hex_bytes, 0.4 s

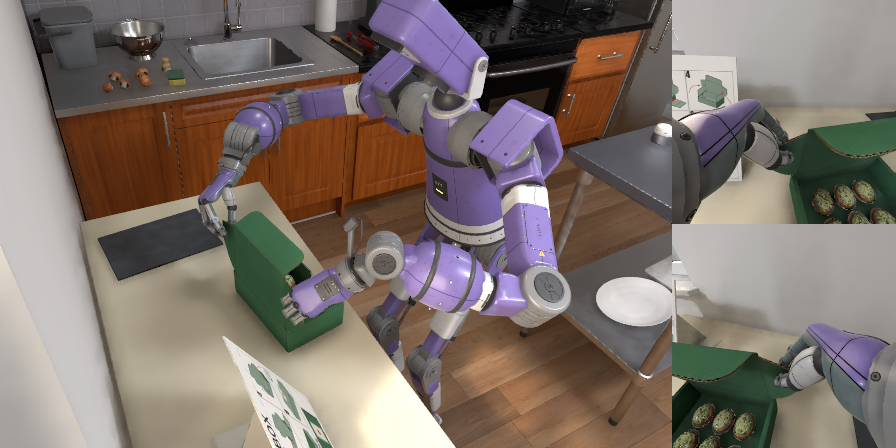R -214 749 951, 31 82 -48, -84 0 -54, 1, tips 15 38 125, 21 54 126, 4 53 126, -13 53 122. L -46 749 731, -38 82 43, 75 0 66, 4, tips 16 -37 125, 21 -58 125, 4 -53 126, -13 -53 122. Base. Camera 1772, 3 60 80, 100 -5 0

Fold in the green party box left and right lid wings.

8297358255177FAC3AFFF82F95A7487F07557A28047A77C380E7D27EA82B8C881BAE97F13CEFE97FC8017F98008358018007E7802800800800800800800
